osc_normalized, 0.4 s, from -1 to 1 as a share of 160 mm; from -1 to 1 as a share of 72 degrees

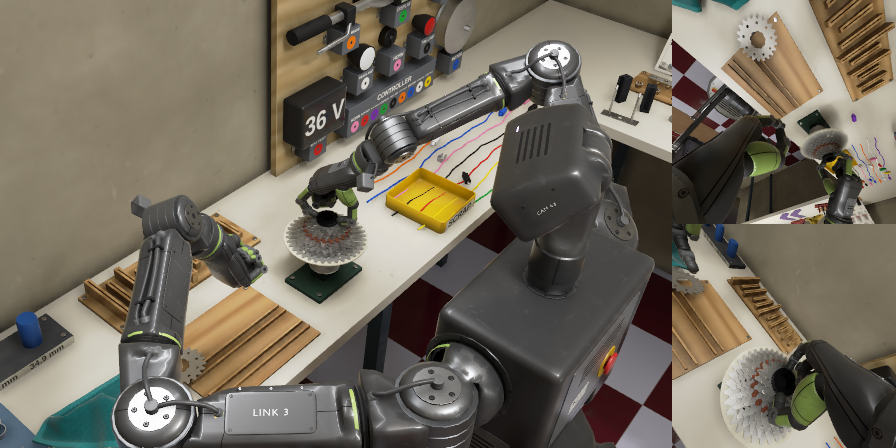R 493 -139 137, -1 0 -100, 93 36 -1, 21, tips 17 22 107, 17 71 108, 6 45 63, -10 43 56, -22 42 51. L 469 65 225, -2 -98 -20, 11 -20 97, 0, tips 33 -78 94, 29 -110 121, 5 -40 64, -10 -38 59, -22 -38 55. Base. Camera -210 768 1067, 47 -62 -63, -77 -64 5

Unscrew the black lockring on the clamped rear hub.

[0.002, 0.002, 0.001, 0.000, -0.003, 0.411, 0.88, 0.000, 0.000, 0.000, 0.000, 0.000, 0.000, 0.000, 0.000, 0.000, 0.000, 0.000, 0.000, 0.000, 0.000, 0.000, 0.000, 0.000, 0.000, 0.000, 0.000, 0.000, 1.00, 0.000, 0.000, 0.000, 0.000, 0.000, 0.000, 0.000, 0.000, 0.000, 0.000, 0.000, 0.000, 0.000, 0.000, 0.000, 0.000, 0.000, 0.000]
